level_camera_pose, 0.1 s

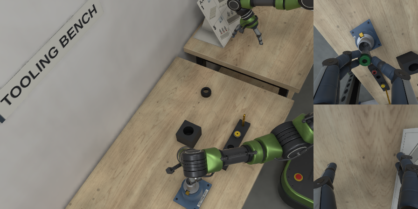R 278 1308 1227, 0 100 0, -84 0 54, 126, tips 0 -75 146, 12 74 147, -12 74 147. L -50 1176 454, 3 100 -4, -39 5 92, 22, tips 0 20 145, 12 -19 146, -12 -20 146. Base. Camera 1373, -13 83 54, 99 15 0
R570827557500600500416500554126t500500500i500500500m500500500 L487794363503600496461505592022t500500500i500500500m500500500 B500500500

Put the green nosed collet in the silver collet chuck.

L485794361502600495461505592007t500487495i500510496m500511496
